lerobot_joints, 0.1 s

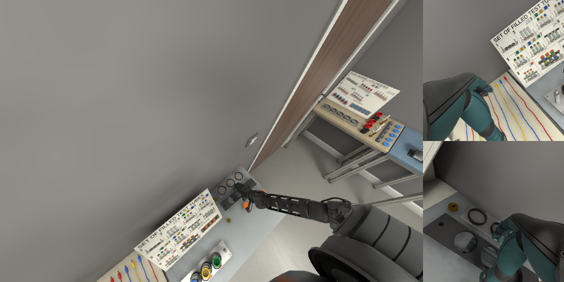R joints -18 39 -34 79 -31 -18 79, 293 -337 51, 0 0 -100, 100 0 0, 69, tips 15 5 124, 21 89 125, 4 89 125, -12 90 121. L joints -14 87 -87 124 -62 -56 134, 82 368 243, 0 0 -100, -100 2 0, 96, tips 15 12 123, 21 -106 124, 4 -106 125, -13 -107 122. Torso joints 705. Base. Camera 217 -43 1057, 45 -34 -83, -60 -80 0
{"right_j1.pos": -17.8, "right_j2.pos": 39.0, "right_j3.pos": -34.4, "right_j4.pos": 78.7, "right_j5.pos": -30.7, "right_j6.pos": -18.2, "right_j7.pos": 78.8, "right_grip.pos": 72, "right_thumb_x.pos": 14.7, "right_thumb_y.pos": 5.1, "right_thumb_z.pos": 124.3, "right_index_x.pos": 20.9, "right_index_y.pos": 88.9, "right_index_z.pos": 125.5, "right_middle_x.pos": 4.1, "right_middle_y.pos": 89.1, "right_middle_z.pos": 125.2, "right_ring_x.pos": -12.3, "right_ring_y.pos": 89.9, "right_ring_z.pos": 121.4, "left_j1.pos": -13.5, "left_j2.pos": 87.5, "left_j3.pos": -86.7, "left_j4.pos": 124.3, "left_j5.pos": -61.7, "left_j6.pos": -56.3, "left_j7.pos": 134.0, "left_grip.pos": 100, "left_thumb_x.pos": 15.0, "left_thumb_y.pos": 12.0, "left_thumb_z.pos": 123.1, "left_index_x.pos": 21.1, "left_index_y.pos": -105.7, "left_index_z.pos": 124.2, "left_middle_x.pos": 4.0, "left_middle_y.pos": -106.2, "left_middle_z.pos": 125.3, "left_ring_x.pos": -12.6, "left_ring_y.pos": -106.9, "left_ring_z.pos": 121.5, "t1.pos": 704.7, "forward.pos": 0.0, "left.pos": 0.0, "turn_left.pos": 0.0}

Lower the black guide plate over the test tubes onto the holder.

{"right_j1.pos": -16.5, "right_j2.pos": 38.9, "right_j3.pos": -34.4, "right_j4.pos": 76.2, "right_j5.pos": -30.6, "right_j6.pos": -16.4, "right_j7.pos": 78.9, "right_grip.pos": 72, "right_thumb_x.pos": 14.8, "right_thumb_y.pos": 4.9, "right_thumb_z.pos": 124.2, "right_index_x.pos": 20.9, "right_index_y.pos": 89.1, "right_index_z.pos": 125.5, "right_middle_x.pos": 4.1, "right_middle_y.pos": 88.3, "right_middle_z.pos": 125.2, "right_ring_x.pos": -12.4, "right_ring_y.pos": 90.0, "right_ring_z.pos": 121.4, "left_j1.pos": -13.5, "left_j2.pos": 87.4, "left_j3.pos": -86.7, "left_j4.pos": 124.1, "left_j5.pos": -61.7, "left_j6.pos": -56.2, "left_j7.pos": 134.0, "left_grip.pos": 100, "left_thumb_x.pos": 15.0, "left_thumb_y.pos": 11.9, "left_thumb_z.pos": 123.1, "left_index_x.pos": 21.1, "left_index_y.pos": -105.6, "left_index_z.pos": 124.2, "left_middle_x.pos": 4.0, "left_middle_y.pos": -106.2, "left_middle_z.pos": 125.3, "left_ring_x.pos": -12.6, "left_ring_y.pos": -106.9, "left_ring_z.pos": 121.5, "t1.pos": 705.5, "forward.pos": 0.0, "left.pos": 0.0, "turn_left.pos": 0.0}
